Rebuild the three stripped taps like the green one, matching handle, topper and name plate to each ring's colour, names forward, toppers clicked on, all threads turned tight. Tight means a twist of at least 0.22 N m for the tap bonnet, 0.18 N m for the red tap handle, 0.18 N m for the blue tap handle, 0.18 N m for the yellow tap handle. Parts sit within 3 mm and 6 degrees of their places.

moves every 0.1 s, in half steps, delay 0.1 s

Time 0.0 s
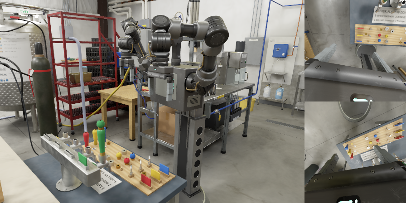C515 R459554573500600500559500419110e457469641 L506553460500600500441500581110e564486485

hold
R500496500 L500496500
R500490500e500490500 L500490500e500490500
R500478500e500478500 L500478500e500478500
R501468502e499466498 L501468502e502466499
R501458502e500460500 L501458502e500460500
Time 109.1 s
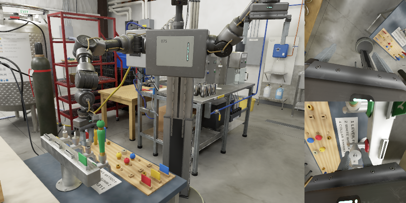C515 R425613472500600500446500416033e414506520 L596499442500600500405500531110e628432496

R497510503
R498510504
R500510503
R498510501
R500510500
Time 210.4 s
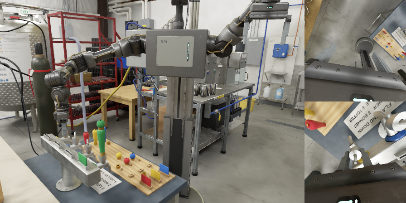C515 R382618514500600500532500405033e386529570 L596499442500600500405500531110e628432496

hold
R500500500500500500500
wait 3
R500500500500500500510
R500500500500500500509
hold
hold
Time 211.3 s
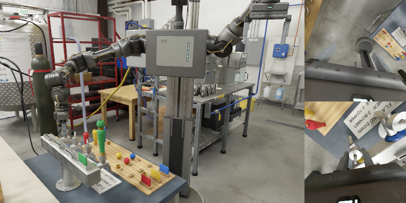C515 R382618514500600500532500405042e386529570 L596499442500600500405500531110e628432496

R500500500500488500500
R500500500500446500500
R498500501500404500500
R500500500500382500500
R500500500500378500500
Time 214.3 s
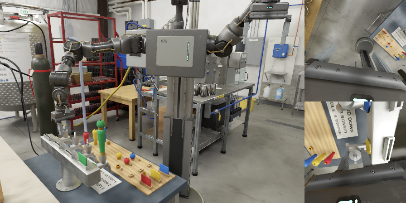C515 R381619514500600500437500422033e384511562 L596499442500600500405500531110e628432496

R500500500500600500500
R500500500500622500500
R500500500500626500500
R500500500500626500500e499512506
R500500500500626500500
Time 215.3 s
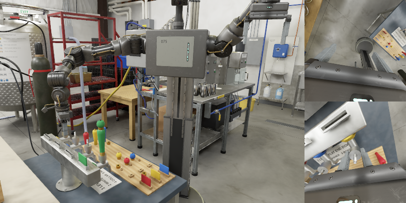C515 R382619514500600500469500595033e384520567 L596499442500600500405500531110e628432496

R499500498500628500500e502512506
R500500500500626500500
R498500501500624500500
R498500501500626500500
R498500501500626500500e501510504
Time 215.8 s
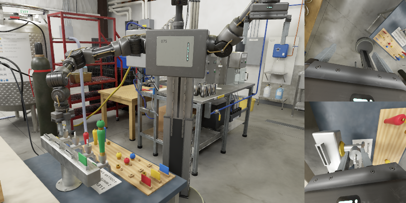C515 R382619514500600500564500577032e385523568 L596499442500600500405500531110e628432496

R498500501500628500500
R500500500500628500500
R500500500500626500500
R500500500500614500500
R500500500500572500500
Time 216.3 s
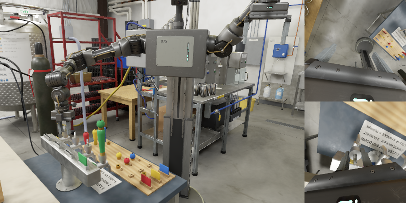C515 R381619514500600500595500469033e385527570 L596499442500600500405500531110e628432496

R500500500500488500500
hold
hold
hold
hold
R501500502500544500500
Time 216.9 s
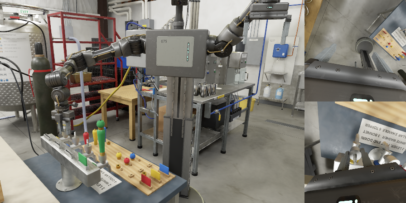C515 R381619514500600500596500473032e385527569 L596499442500600500405500531110e628432496

R500500503500588500500
R500500500500612500500
R500500500500604500500
R499500498500568500500
R500500500500530500500
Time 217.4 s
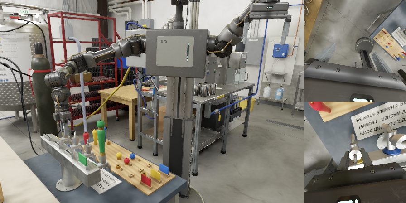C515 R381619514500600500560500420034e386530570 L596499442500600500405500531110e628432496

hold
hold
R501500502500500500510
hold
hold
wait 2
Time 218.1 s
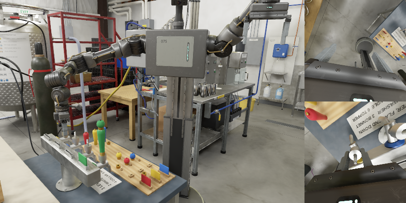C515 R381619514500600500549500413033e386530570 L596499442500600500405500531110e628432496

hold
R500494500e497490500
R500474500500496500500e492474499
R503454503500488500500e485454504
R515456519500468500500e482454520
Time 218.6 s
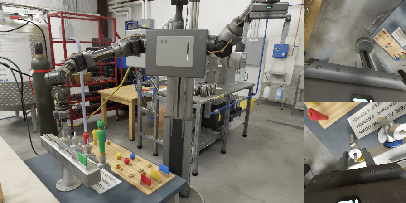C515 R382614514500600500553500415043e385525571 L596499442500600500405500531110e628432496

R530470540500448500500e482464538
R553496568500424500500
R572514588500406500500
R581532602502398499500
R582540601502396499500
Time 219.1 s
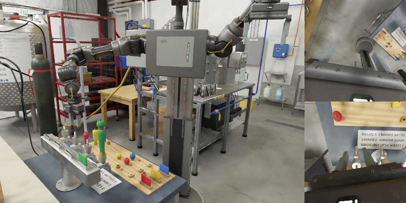C515 R396614532499600500595501467043e381521585 L596499442500600500405500531110e628432496

R581552599502394499500
R579558593500394500494
R578568589499396498500
R574574587500398497500
R571582584502400499500
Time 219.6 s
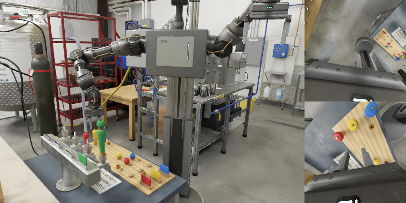C515 R414628554500600500587500549037e381524595 L596499442500600500405500531110e628432496

R565586576500404500500
R552584561500414500500
R540578545500426500500
R520558525500452500500
R508538509500474500500
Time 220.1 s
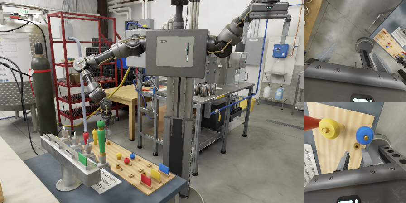C515 R427650570500600501528499596037e386539598 L596499442500600500405500531110e628432496

R500518500
hold
R500500500
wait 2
R499522498
R499542498
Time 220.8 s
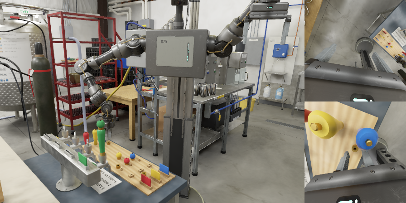C515 R428652570500600500524500597037e387541597 L596499442500600500405500531110e628432496

R500544500
R500534500e508516491
R500518500e504508492
Re500502497
hold
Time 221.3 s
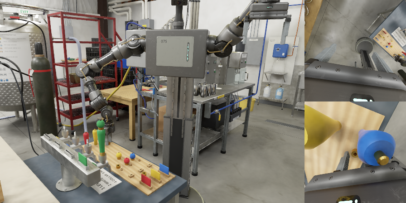C515 R427661570500600500524500597037e389545595 L596499442500600500405500531110e628432496

R501500502500498500463
R500500500
hold
hold
hold
hold
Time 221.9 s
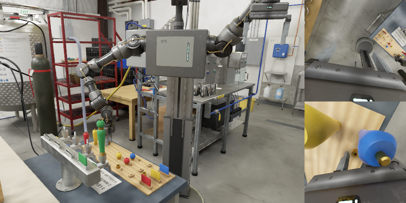C515 R427661570500600500523500597034e389545595 L596499442500600500405500531110e628432496

hold
hold
hold
hold
R497476497500496500500
R490450488500490500500
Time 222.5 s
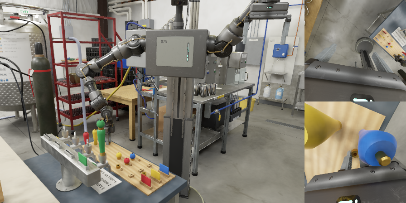C515 R427659570500600500522499598021e389544596 L596499442500600500405500531110e628432496

R471428462500482500500
R453420440500478500500
R440414423500476500500
R437414420500476500500
R434414417500476500500
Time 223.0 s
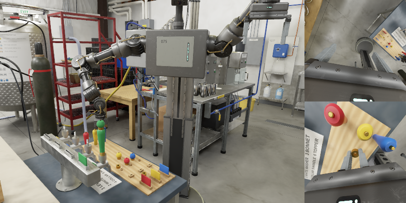C515 R417641557500600500506500600021e384534594 L596499442500600500405500531110e628432496

R434414417500476500500e486450467
R434416419500474500500
R432416416500472500500
R433420418501470502500
R432420416501468502500
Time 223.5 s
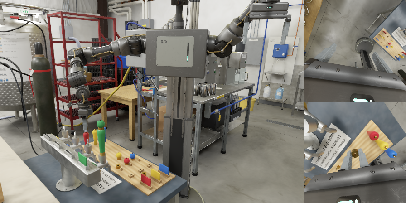C515 R400619536501600500482500598021e381522587 L596499442500600500405500531110e628432496

R430424418500464500500
R430430420500464500500e503464443
R441450434500468500500e504464442
R455472451500474503500
R473500473500482503500
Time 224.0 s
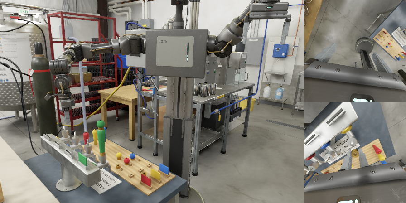C515 R384603516501600500454500589021e381513574 L596499442500600500405500531110e628432496

R488516489498490501500
R497518500
R500508503500498500500
hold
hold
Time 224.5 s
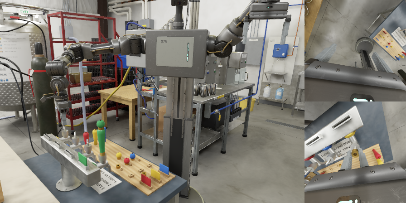C515 R381605514500600500448500585021e382514570 L596499442500600500405500531110e628432496

hold
R500498500
hold
R500498500
hold
hold
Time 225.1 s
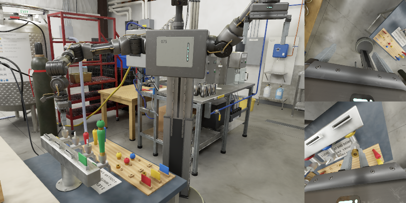C515 R381605514500600500448500585021e382514570 L596499442500600500405500531110e628432496

hold
R500500500
R500502500
R500506500
R500510500
R500512500
R500512500
